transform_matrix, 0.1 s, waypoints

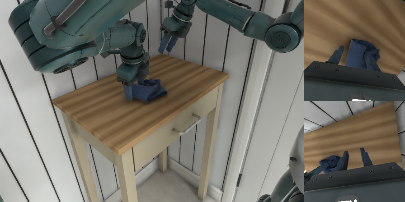R 585 -189 902, 39 18 -90, 8 -98 -16, 36. L 524 13 833, 24 -17 -95, 29 -92 24, 64. Base. Camera 8 390 1192, 64 -55 -54, -67 -74 -3
right matrix: 0.916 0.080 0.393 0.585 0.008 -0.983 0.182 -0.189 0.401 -0.164 -0.901 0.902; gripper: 0.036
left matrix: 0.924 0.295 0.244 0.524 0.340 -0.924 -0.172 0.013 0.175 0.242 -0.954 0.833; gripper: 0.064
base: 0.000 0.000 0.000

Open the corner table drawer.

right matrix: 0.909 -0.049 0.415 0.577 -0.149 -0.966 0.212 -0.188 0.390 -0.254 -0.885 0.896; gripper: 0.033
left matrix: 0.924 0.293 0.246 0.524 0.340 -0.924 -0.175 0.011 0.176 0.245 -0.953 0.821; gripper: 0.051
